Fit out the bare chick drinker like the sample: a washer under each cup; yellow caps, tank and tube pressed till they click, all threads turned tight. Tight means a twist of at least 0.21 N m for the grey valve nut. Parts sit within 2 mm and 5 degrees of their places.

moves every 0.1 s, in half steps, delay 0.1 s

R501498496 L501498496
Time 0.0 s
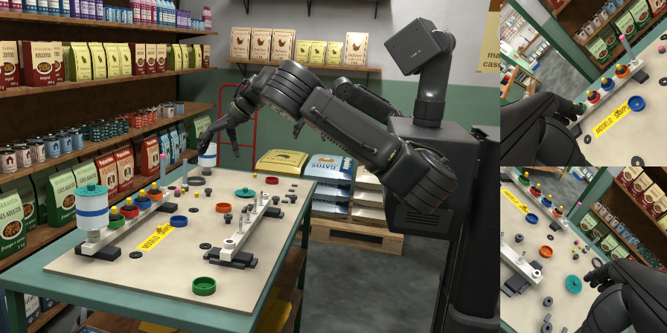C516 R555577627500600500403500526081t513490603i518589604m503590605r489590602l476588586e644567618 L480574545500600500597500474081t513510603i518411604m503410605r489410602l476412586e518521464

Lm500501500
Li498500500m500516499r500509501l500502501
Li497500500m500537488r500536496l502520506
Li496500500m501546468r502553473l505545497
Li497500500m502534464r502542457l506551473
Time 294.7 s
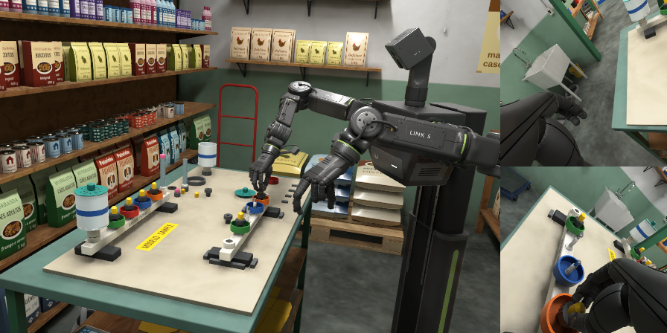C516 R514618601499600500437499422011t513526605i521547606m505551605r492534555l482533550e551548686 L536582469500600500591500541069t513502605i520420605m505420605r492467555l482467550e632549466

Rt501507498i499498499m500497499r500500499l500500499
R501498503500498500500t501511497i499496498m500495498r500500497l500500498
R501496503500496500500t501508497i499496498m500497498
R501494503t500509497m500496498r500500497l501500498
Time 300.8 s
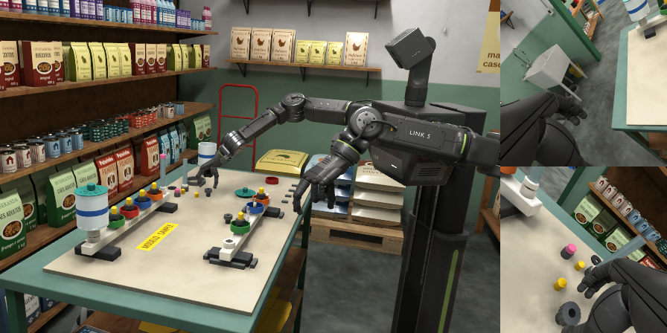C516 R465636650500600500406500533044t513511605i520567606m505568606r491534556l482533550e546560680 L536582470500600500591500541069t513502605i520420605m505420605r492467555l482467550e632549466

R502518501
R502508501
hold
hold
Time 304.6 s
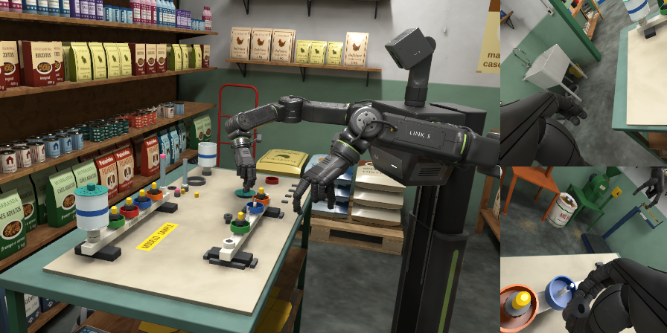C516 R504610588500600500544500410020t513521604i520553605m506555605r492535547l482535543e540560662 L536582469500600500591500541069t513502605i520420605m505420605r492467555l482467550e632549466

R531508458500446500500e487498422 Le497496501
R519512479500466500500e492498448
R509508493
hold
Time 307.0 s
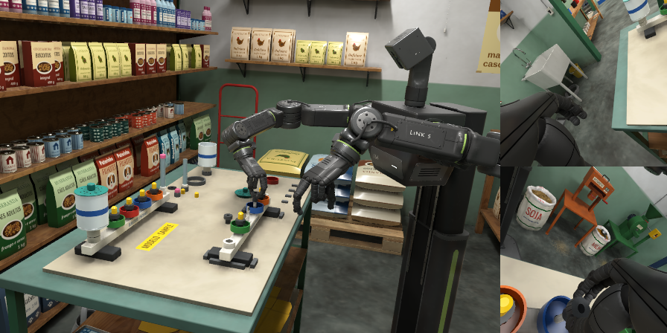C516 R509617582500600499569500428020t513521604i520553605m506555605r492535547l482535543e538562652 L536582469500600500591500541069t513502605i520420605m505420605r492467555l482467550e632549467

R501514503
R501514503
R501514503
R503514503
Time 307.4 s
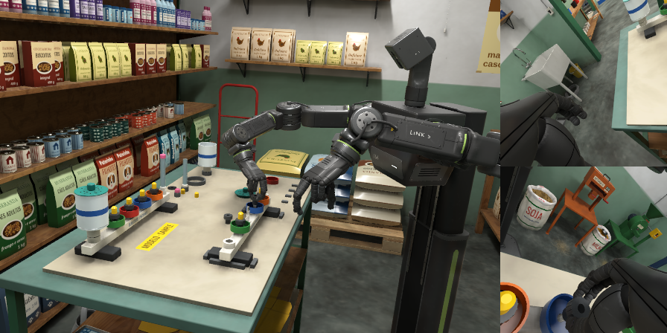C516 R509619582500600500569500428020t513521604i520553605m506555605r492535547l482535543e538564652 L536582469500600500591500541069t513502605i520420605m505420605r492467555l482467550e632549467

R503514503
R503514503
hold
hold
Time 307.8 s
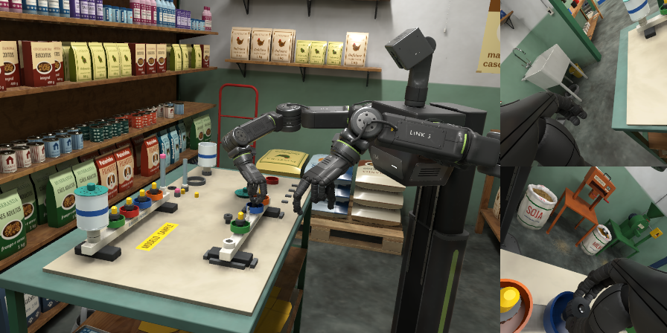C516 R509622582500600500569500428020t513521604i520553605m505555605r492535547l482535543e538565652 L536582469500600500591500541069t513502605i520420605m505420605r492467555l482467550e632549467

hold
R501502503502548501500t502515496i499494498m499493497r500501500e506488541
R502504501502598501500t503522493i498490497m499490496
R502504501502638501500t503523493m500489496e516448596 Le496500500
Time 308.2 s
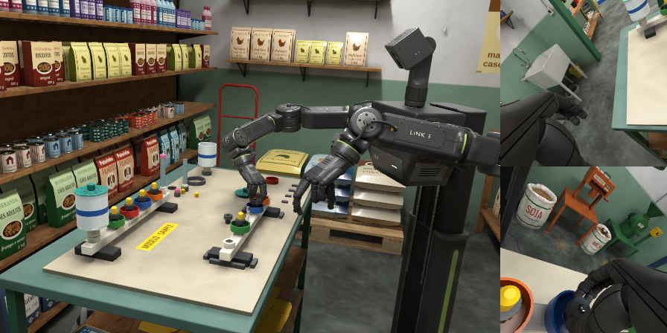C516 R508622582500600500561501421019t513521604i520553605m505554605r492536547l482535543e539564657 L536582469500600500591500541069t513502605i520420605m505420605r492467555l482467550e632549467

R504502501497648501500
R504502501496632500500e516402541
R504502500494608500500e514384497
R504502500494588500500
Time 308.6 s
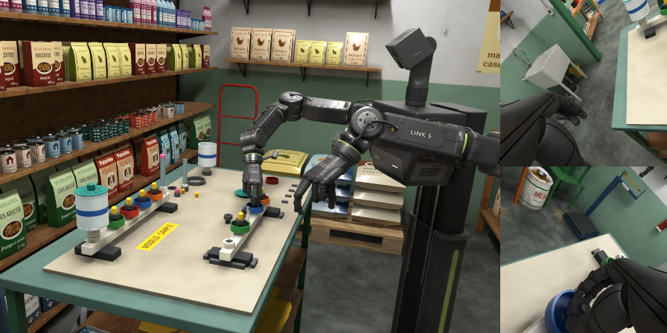C516 R508622582499600502488502401019t513522604i520553605m506554605r492536547l482535543e541549666 L536582469500600500591500541069t513502605i520420605m505420605r492467555l482467550e632549467

R504502501496578499500e513388439
R506504502499582497500e506450468
R504504501501590498500e494524500
R501502503499600502500
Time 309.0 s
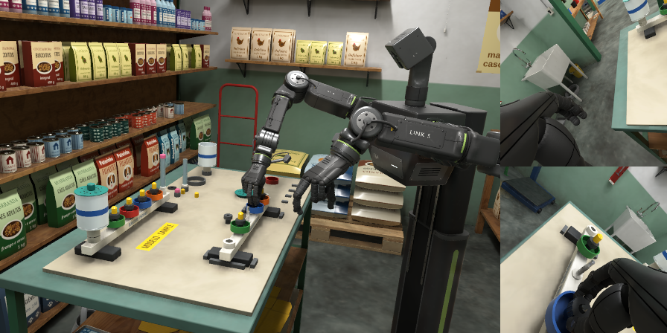C516 R509622581501600501446501416018t511523604i520552605m506555605r492536547l482535543e543538660 L536582469500600500591500541069t513502605i520420605m505420605r492467555l482467550e632549467

R499500504499618504500t507522492m499487494
R499500502499636504500
R500502500499650504500e483522405
R500502500499656502500e494488367
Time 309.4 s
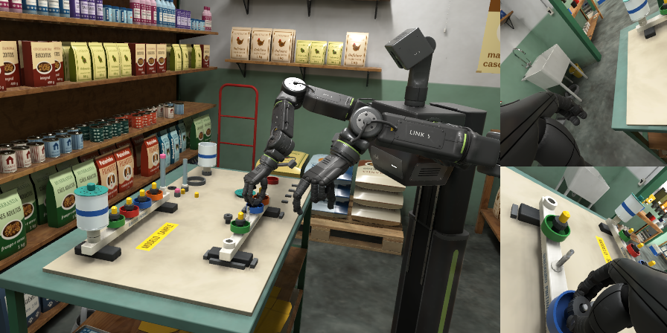C516 R508622581501600501406501466018t514523604i520553605m506555605r492536547l482535543e540545655 L536582470500600500591500541069t513502605i520420605m505420605r492467555l482467550e632549467

R502502501499658502500e510460341
R501502503501660503500e527450330
R501500503503660503500t503521493m499488496e537468332
R500500504504656501500e548480336
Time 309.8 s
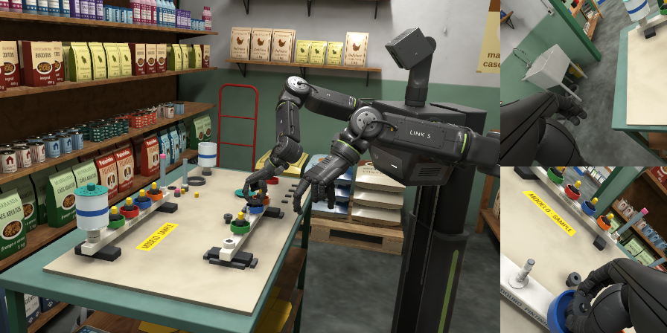C516 R508622582501600499413501550018t514523604i520553605m506555604r492536547l482535543e542538631 L536582469500600500591500541069t513502605i520420605m505420605r492467555l482467550e632549467

R501500503501620503500e541494377
R502498501499572502500
Rt501521493
R502500501
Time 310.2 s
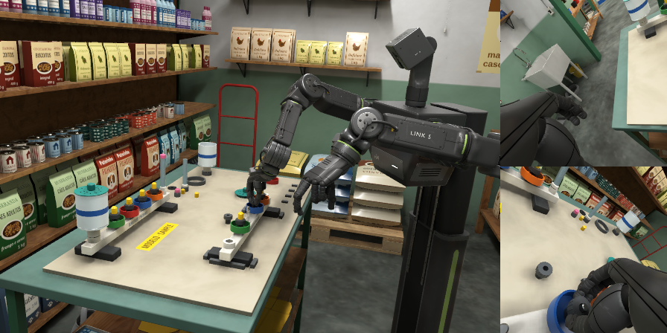C516 R508622582500600500459500591018t514523604i520553605m506555605r492536547l482535543e548537616 L536582469500600500591500541069t513502605i520420605m505420605r492467555l482467550e631549467

hold
hold
R503500503t501513496i499494498m499493497
R504500506500492500500t500502500i500499500m500499500
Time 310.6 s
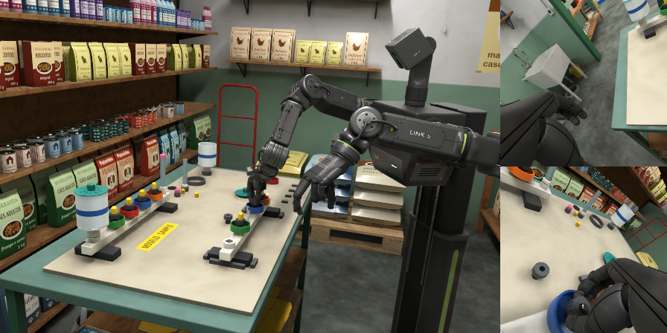C516 R508622582500600500461500592018t514523604i520553605m505555605r492536547l482535543e548537616 L536582469500600500591500541069t513502605i520420605m505420605r492467555l482467550e632549467

R504500506500456500500t500499500i500501500m500501500e487496534
R502500505500414500500t500499500i500501500m500501500e480488563
R501500503500378500500t500499500i500502500m500502500e476484589
R501500503500362500500t499498500i500502500m500503500e471498615
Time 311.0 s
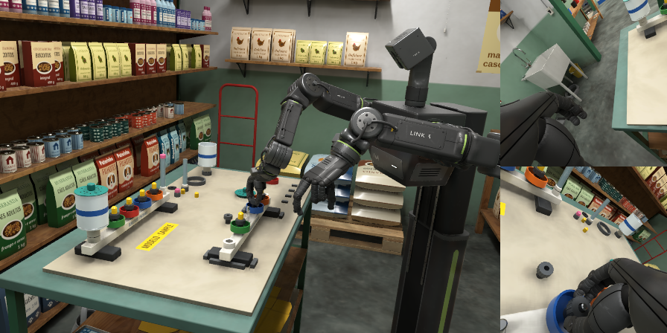C516 R508622582500600500438500578023t516520605i520555605m505556605r492536547l482535543e545535623 L536582469500600500591500541069t513502605i520420605m505420605r492467555l482467550e632549467

R504498501500356500500t498495500i500508500m500507500r500499502l500499502e466524637
R503498499498356499500t497495499r500499503e470540649
R501496498498356499500t498497500r500497504l501498504e482540645
R503496499497356501500m500501500r500499505l500500503e493544639
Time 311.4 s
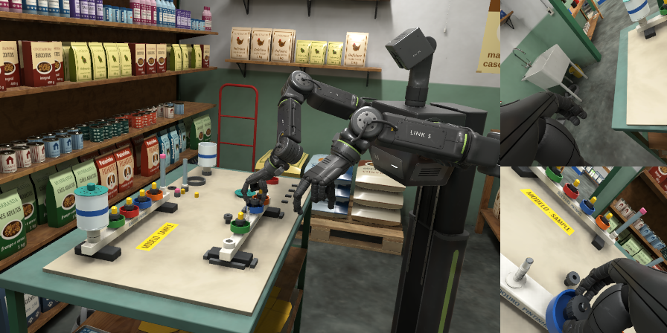C516 R508623582501600501401501512035t513515604i520562606m505563605r492535549l481534545e541539645 L536582470500600500591500541069t513502605i520420605m505420605r492467555l482467550e632549467

R504496501499354502500t500501500l500500503
R506498502497356501500r500501503l500500502e507530597
R503498503497370501500r500500502
R501498503496384500500e505516538
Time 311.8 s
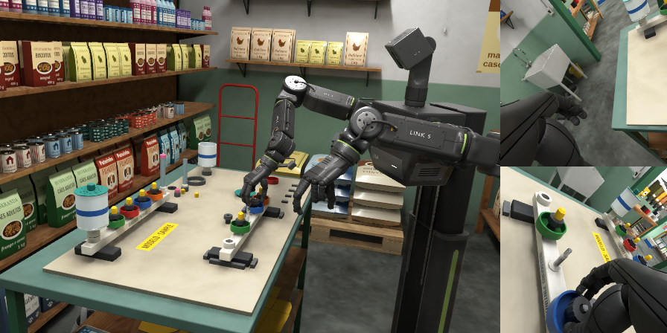C516 R508623581501600502422503437035t513515604i520563605m505563605r492534554l482534548e542543662 L536582469500600500591500541069t513502605i520420605m505420605r492467555l482467550e632549467

R497496501496396500500l500500501
R496496499496398500500r500500501l501499501
R498496499496396500500
R501496503496386500500
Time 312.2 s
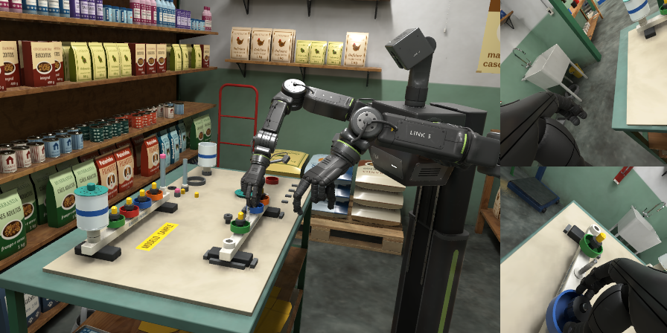C516 R508623581500600502471503404035t513515604i520563605m505563605r492534555l482533550e541551666 L536582469500600500591500541069t513502605i520420605m505420605r492467555l482467550e632549467

R505498504496374499500
R505498504496364499500e485570428
R508498501496358499500e481546390
R506498500496374499500e488512386
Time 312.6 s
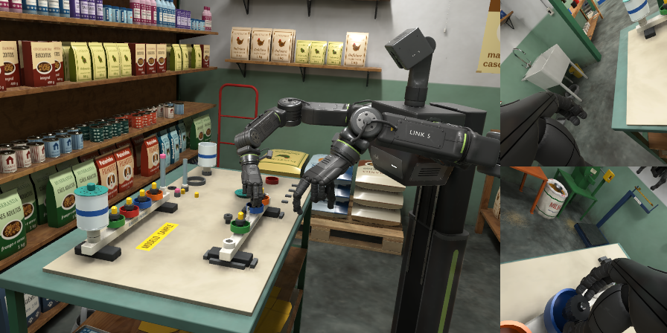C516 R508623582500600502538502408035t513515604i520563605m505563605r492534556l482533550e539564658 L536582470500600500591500541069t513502605i520420605m505420605r492467555l482467550e632549467

R506496500498416499500
hold
hold
hold
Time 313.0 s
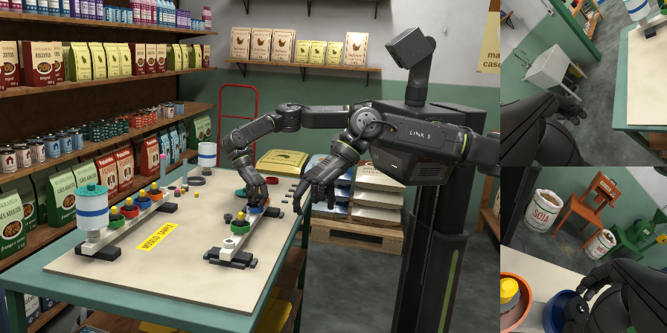C516 R509622581500600500575500434035t513515604i520563605m505563605r492534556l482533550e538564648 L536582469500600500591500541069t513502605i520420605m505420605r492467555l482467550e632548466

hold
Rt500502500i500497500m500498500
Rt500505500i500494500m500495500
Rm500495500
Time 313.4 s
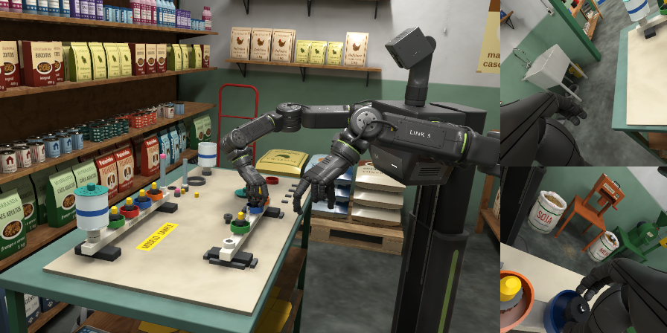C516 R508622581500600501576500435033t513516604i520562605m505562605r492534556l482533550e538564648 L536582469500600500591500541069t513502605i520420605m505420605r492467555l482467550e632548467

Rt500504500i500494500m500495500
R503500503500502500500t500499500i500494500m500495500
R504500501500510500500i500494500m500495500
R502500501500544500500i500498500m500495500
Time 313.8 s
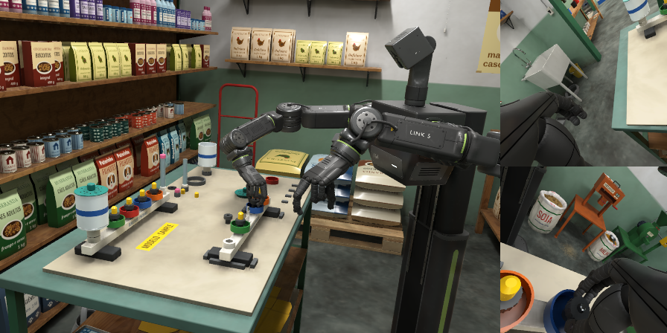C516 R508622581500600501575500434024t513518605i520554606m505555605r492534556l482533550e538564648 L536582469500600500591500541069t513502605i520420605m505420605r492467555l482467550e632548466

R499500502499586502500m500495500e508484580
R499498504499620502500m500495500
R500496504497636501500t500505499i499496499m500498499e516444592
R501496503496634500500t501514498i499492498m500494497r500500498l500500499
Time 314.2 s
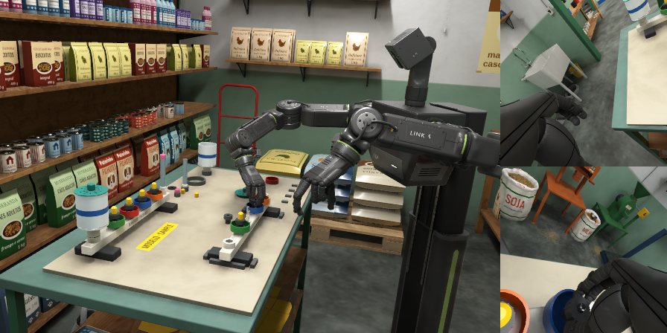C516 R508623581499600502539502408024t513517604i520554606m505553606r492534556l482533550e539559661 L536582469500600500591500541069t513502605i520420605m505420605r492467555l482467550e632549467

R502496501496626500500t502521494i498488496m499489494l500500498e516388519
R502496501496608500500t502522494i498487496m499487494r500500497
R502496501496588500500t502523493i497487496m499487494l501500498
R501496503496570500500r500500498l501500498e525370409
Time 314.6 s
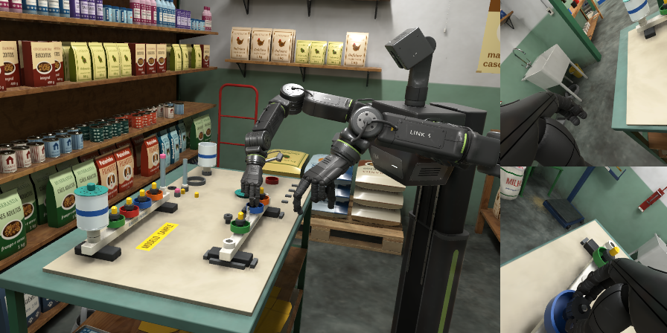C516 R508623581500600502472502404019t512519604i521551605m505552605r492534553l482533548e542541661 L536582470500600500591500541069t513502605i520420605m505420605r492467555l482467550e632549467

R502496505498560499500t503523493r500500498
R504496506498554499500t503522493i499490496m500489495r500500498l500500498
R503498503498562499500t503522493i499489496m500488495r500500498l500500498e491532524
R503498503497588501500t503517496i499491497m500490496r499500498e478582547
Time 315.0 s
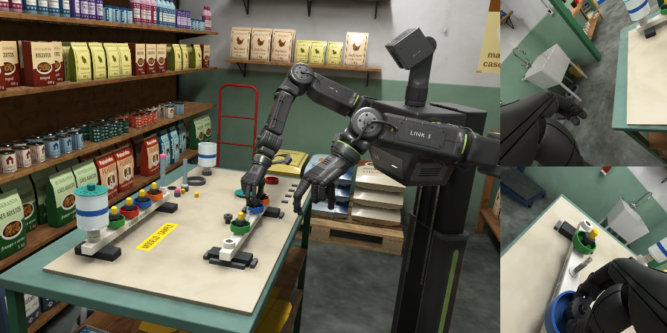C516 R508623581500600501442501419019t511520604i520551606m505553606r492534551l483533545e544531654 L536582469500600501591500541069t513502605i520420605m505420605r492467555l482467550e632549467

R500496504499616502500t505518495i498490497m500488495r499500498l500501499
R499496504499636502500t506521494i497489496m500486494r500501498l500501499
R500496504499644502500t506522493i497487495m499485493
R503496503499646502500r500501499l500501499e493506396
